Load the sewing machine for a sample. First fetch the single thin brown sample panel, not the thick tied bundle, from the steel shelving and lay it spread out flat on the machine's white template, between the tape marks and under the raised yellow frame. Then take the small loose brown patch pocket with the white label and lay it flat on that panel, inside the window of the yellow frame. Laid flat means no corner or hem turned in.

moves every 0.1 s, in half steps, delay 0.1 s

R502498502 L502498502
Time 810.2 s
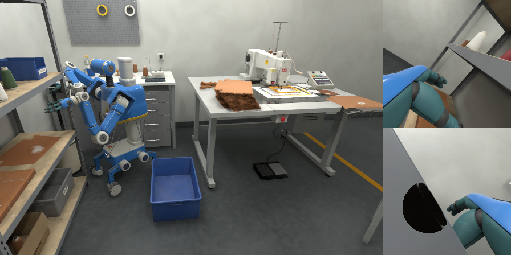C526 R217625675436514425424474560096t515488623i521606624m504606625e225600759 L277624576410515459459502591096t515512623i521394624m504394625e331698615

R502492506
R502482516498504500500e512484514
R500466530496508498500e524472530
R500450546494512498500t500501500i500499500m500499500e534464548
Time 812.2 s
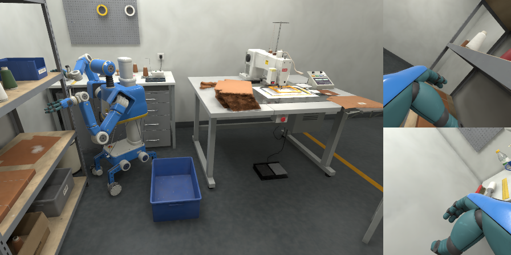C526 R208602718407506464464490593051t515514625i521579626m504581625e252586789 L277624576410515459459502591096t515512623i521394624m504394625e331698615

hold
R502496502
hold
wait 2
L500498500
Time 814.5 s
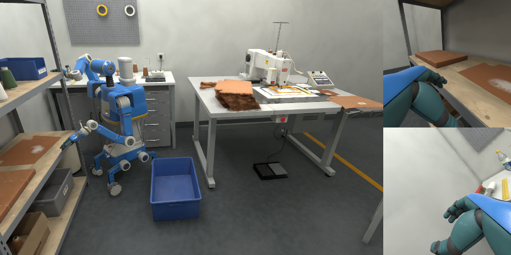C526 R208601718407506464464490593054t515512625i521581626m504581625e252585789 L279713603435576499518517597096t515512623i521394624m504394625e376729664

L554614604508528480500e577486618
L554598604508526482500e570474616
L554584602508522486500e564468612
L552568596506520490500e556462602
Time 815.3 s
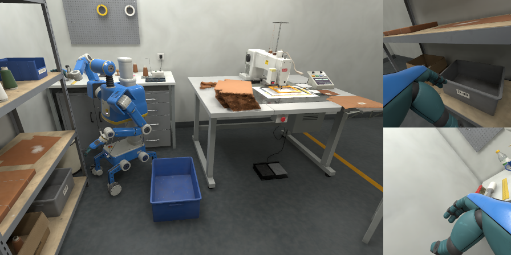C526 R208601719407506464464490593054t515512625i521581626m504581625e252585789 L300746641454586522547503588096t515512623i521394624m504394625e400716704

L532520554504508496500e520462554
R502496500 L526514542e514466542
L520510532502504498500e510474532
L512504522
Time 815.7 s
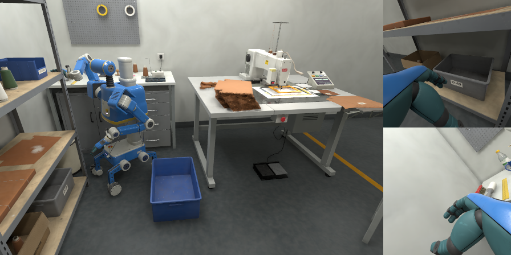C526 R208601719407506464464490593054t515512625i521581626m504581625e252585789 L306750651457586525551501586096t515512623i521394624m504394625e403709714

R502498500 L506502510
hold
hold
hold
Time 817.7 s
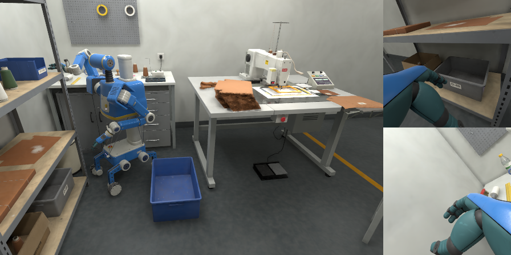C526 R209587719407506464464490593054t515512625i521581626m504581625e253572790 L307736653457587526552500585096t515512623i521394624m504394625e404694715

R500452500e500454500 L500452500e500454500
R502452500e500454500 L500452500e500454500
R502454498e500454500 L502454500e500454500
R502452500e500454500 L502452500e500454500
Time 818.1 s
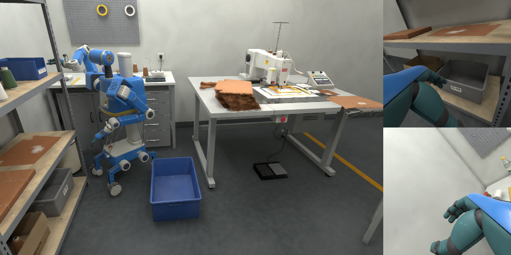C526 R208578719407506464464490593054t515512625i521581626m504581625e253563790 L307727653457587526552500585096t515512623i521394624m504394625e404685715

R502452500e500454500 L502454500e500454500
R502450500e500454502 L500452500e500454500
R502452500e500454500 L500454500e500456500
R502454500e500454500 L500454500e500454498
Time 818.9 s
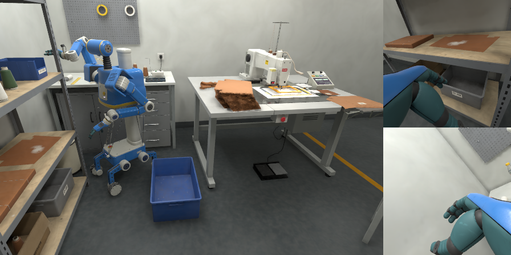C526 R209560719407506464464490593054t515512625i521581626m504581625e253545790 L307709653457587526552500585096t515512623i521394624m504394625e404668715

R502452498e500454500 L500452500e500456500
R502452498e500454500 L500454500e500456500
R502454500e500456500 L502454500e500456500
R502456500e498456500 L502456500e500456500
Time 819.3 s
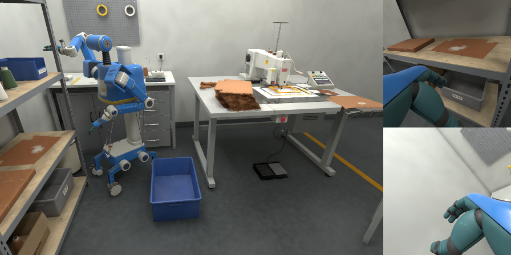C526 R209551718407506464464490593054t515512625i521581626m504581625e253536790 L307701653457587526552500585096t515512623i521394624m504394625e404659715

R502456500e498456500 L502456500e500456500
R500456500e500456500 L500458500e500456498
R500454500e500456500 L500454500e500456498
R502452500e500454500 L500454500e500456500
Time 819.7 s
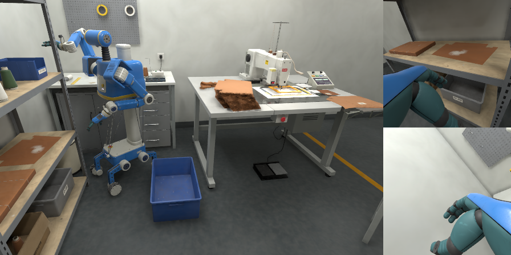C526 R208543719407506464464490593054t515512625i521581626m504581625e253528790 L307692653457587526552500585096t515512623i521394624m504394625e404651715

R504456500e500454500 L502458500e500454500
R502466500e498454496 L502466500e500456500
R502476500e498468498 L502476500e500468498
Re498484498 L500486500e500484498
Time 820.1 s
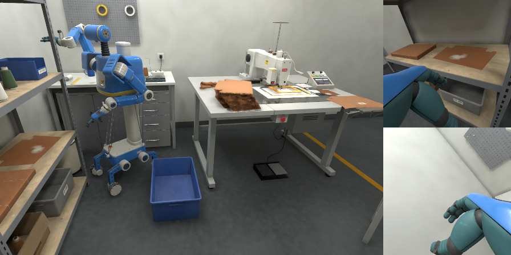C526 R208536719407506464464490593054t515512625i521581626m504581625e253520789 L307685653457587526552500585096t515512623i521394624m504394625e404642715

hold
hold
hold
R500498500502500498500
R496510500504500494500
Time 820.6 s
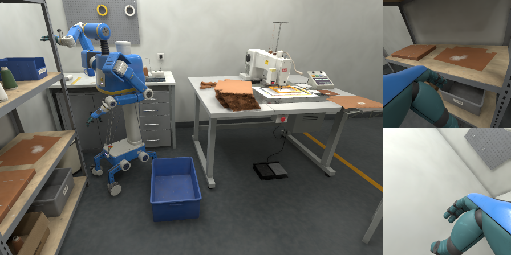C526 R208535719407506464464490593054t515512625i521581626m504581625e252519789 L307684653457587526552500585096t515512623i521394624m504394625e404642715

R488528500510500486500
R480550500516500474500
R474574502524500462500
R472598506530498452500
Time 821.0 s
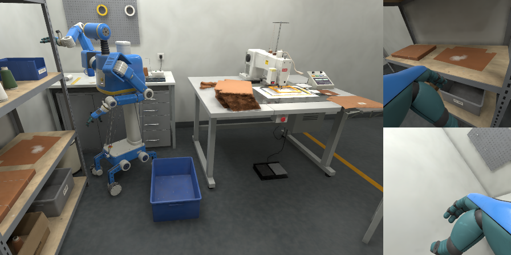C526 R206543719408520465462487592054t515512625i521581626m504581625e250521790 L307684653457587526552500585096t515512623i521394624m504394625e404642715

R476622510534496440500
R484642514536494430500
R500660520538490420500
R520676526538486410500
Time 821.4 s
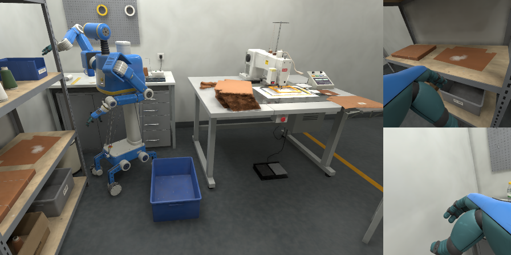C526 R202570721427562472454485587054t515512625i521581626m504581625e243526791 L307684653457587526552500585096t515512623i521394624m504394625e404642715

R546684532536482400500
R576686536530478390500
R610682536519476378500e456562524
R644666531505476368500e460572530
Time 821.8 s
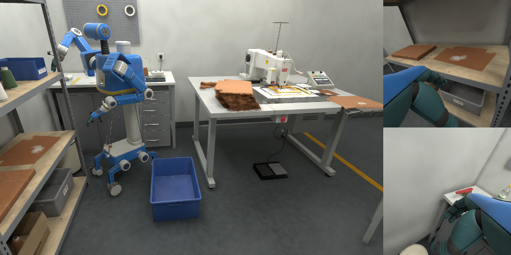C526 R215608728488598484438505579054t515512625i521582626m504582625e234536794 L307684653457587526552500585096t515512623i521394624m504394625e404642715

R672636519485482364500e466584540
R686598499465496364500
R682556471449520370500 L502498500
R650518441443548382500e498620572
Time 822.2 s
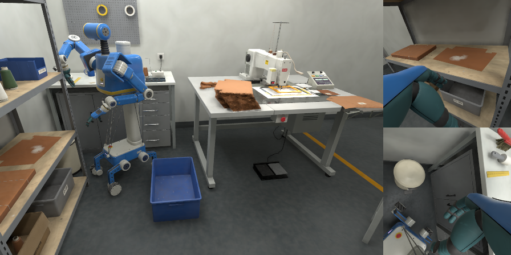C526 R251632729570567474464564568054t515512625i521582626m504582625e228554803 L307684653457587526552500585096t515512623i521394624m504394625e404642715

R602492418448576398500e516626572
R544480408464594414500e534628574
R498480406480606420500e550626574
R460486418496610420500e566622566
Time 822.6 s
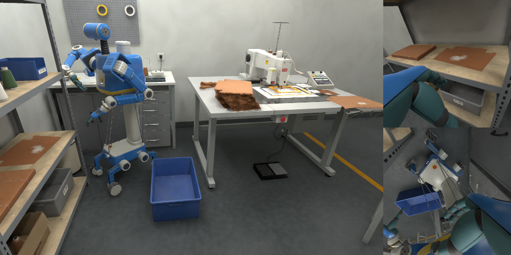C526 R268629712566501425543581539054t515512625i521582626m504582625e233578817 L307684653457587526552500585096t515512623i521394624m504394625e404642715

R434498432506610414500e580620560
R420512450512606408500e590612552
R412530470514602402500e600606542
R412550492514598398500e612598534
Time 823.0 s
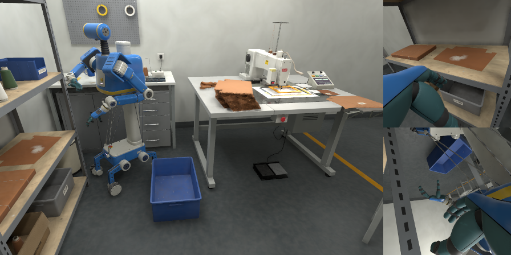C526 R252628699494486401592539489054t515512625i521582626m504582625e250600826 L307684653457587526552500585096t515512623i521394624m504394625e404642715

R418568510512592394500e620592525
R434582524510586392500e624582513
R452596534510582390500e628574503
R474606542508576392500
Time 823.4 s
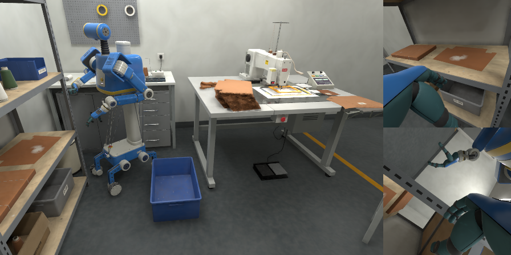C526 R234644703438519424573478435054t515512625i521582626m504582625e274616829 L307684653457587526552500585096t515512623i521394624m504394625e404642715

R496608544504570394500
R518608542500566396500
R538604536498562400500
R554594528498556406500
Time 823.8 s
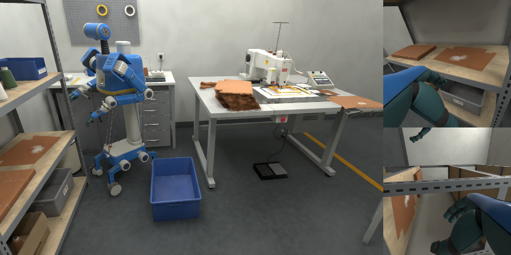C526 R234667713441566454507448415054t515512625i521582626m504582625e298625825 L307684653457587526552500585096t515512623i521394624m504394625e404642715

R564584522496552410500
R572572514494548414500
R574560506492542422500
R574548498492538428500
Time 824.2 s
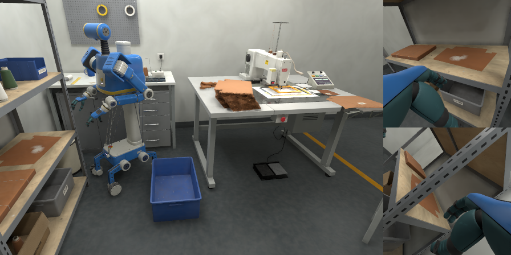C526 R248685717476591466449458425054t515512625i521582626m504582625e317629817 L307684653457587526552500585096t515512623i521394624m504394625e404642715

R570538492492534436500
R566528488494528442500
R558520486494524452500
R550512486494520458500
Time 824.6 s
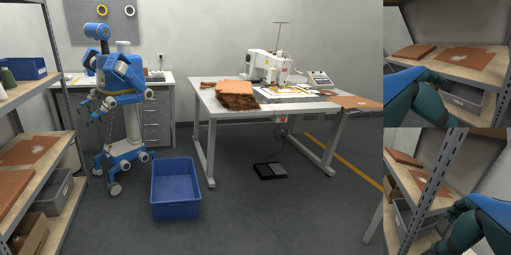C526 R263692715507592462421482442054t515512625i521582626m504582625e329629809 L307684653457587526552500585096t515512623i521394624m504394625e404642715

R540508488494516466500
R530504490496512474500
R520502494498508482500
R510500496498504490500
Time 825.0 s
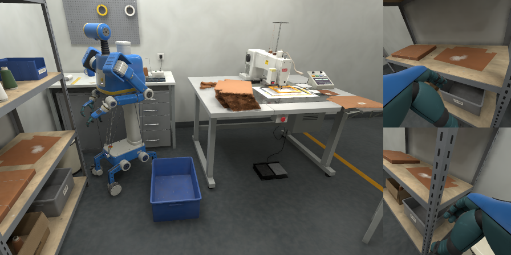C526 R271694712522587457413498451054t515512625i521582626m504582625e334629805 L307684653457587526552500585096t515512623i521394624m504394625e404642715

hold
hold
hold
hold
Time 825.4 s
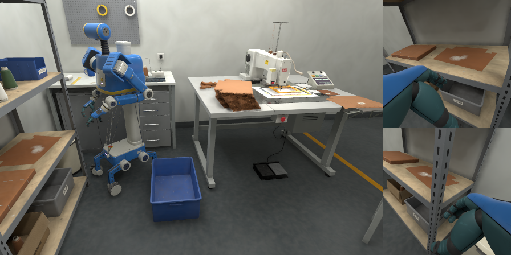C526 R272694712524587456412500452054t515512625i521582626m504582625e334629805 L307684653457587526552500585096t515512623i521394624m504394625e404642715

hold
R498498498
hold
hold
R498500500
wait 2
B500501505
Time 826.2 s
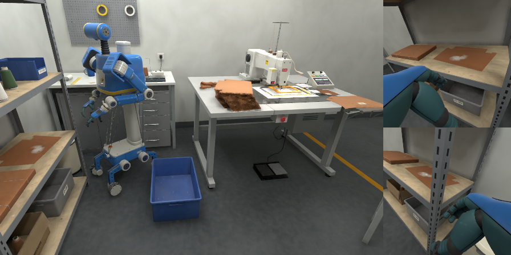C526 R272694712524587456412500452054t515512625i521582626m504582625e333630805 L307684653457587526552500585096t515512623i521394624m504394625e404642715

B498502515
B497503529
B495505542
B494506554
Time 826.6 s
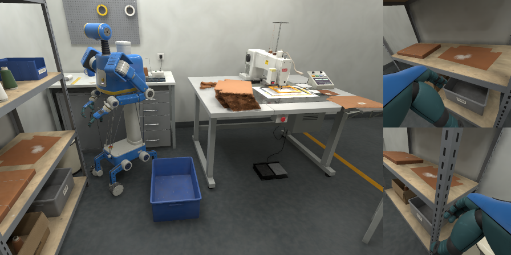C526 R275694707528586458416500445054t515512625i521582626m504582625e329630804 L315684651455587523545500589096t515512623i521394624m504394625e406642720

B493507563
B492508570
B491509575
B491509576
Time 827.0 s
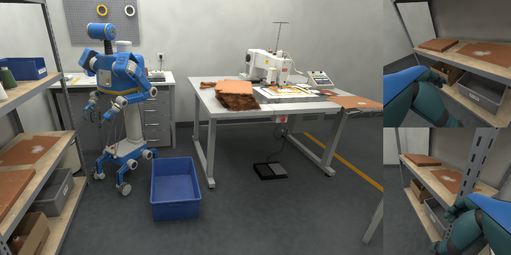C526 R285694695536587465429500429054t515512625i521582626m504582625e318630801 L335684648452587513527500596096t515512623i521394624m504394625e411642734

B492508574
B492508570
B493507563
B494506554
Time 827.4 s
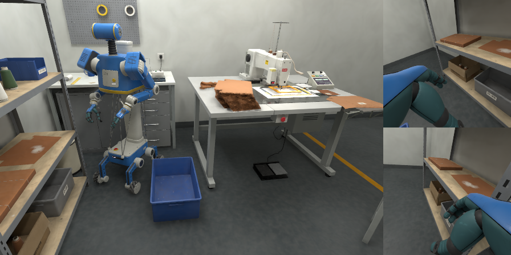C526 R298694685542587473445500416054t515512625i521582626m504582625e308630796 L357684650450586503506500600096t515512623i521394624m504394625e413642750

B495505542
B497504530
B498502516
B503499509
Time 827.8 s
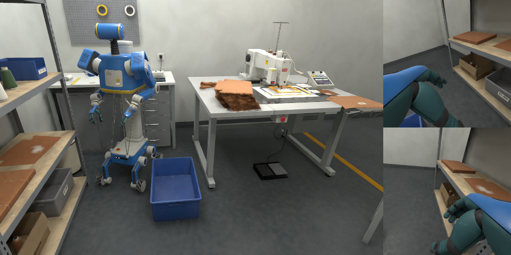C526 R304694681544587477454500411054t515512625i521582626m504582625e304630793 L366684652450586498496500600096t515512623i521394624m504394625e412642757

B514495517
B529491534
B541488550
B549486561
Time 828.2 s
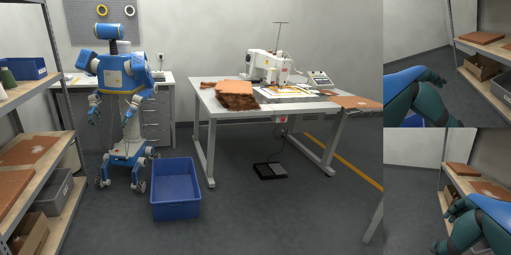C526 R304694668546587481462500408054t515512625i521582626m504582625e293630779 L368684645450586493487501599096t515512623i521394624m504394625e404642753

B554485567
B554485567
B549487561
B539489549
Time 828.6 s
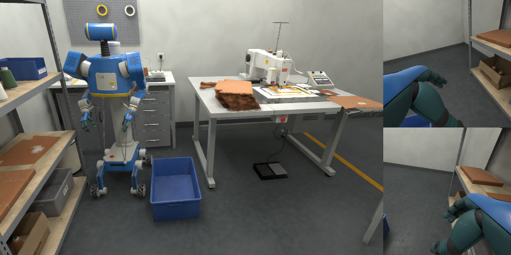C526 R305694639549586490480500402054t515512625i521582626m504582625e274630746 L373684628453587484468500595096t515512623i521394624m504394625e388642742

B526492534
B513496517
hold
hold
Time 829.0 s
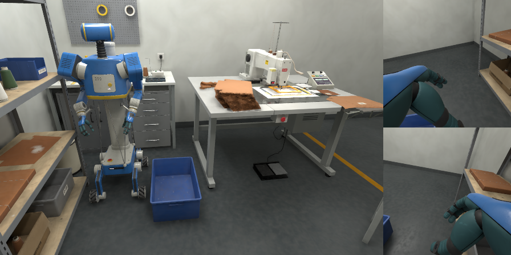C526 R308694629550587494487500401054t515512625i521582626m504582625e270630735 L376684623454587481462500593096t515512623i521394624m504394625e384642738

hold
hold
hold
B501500500
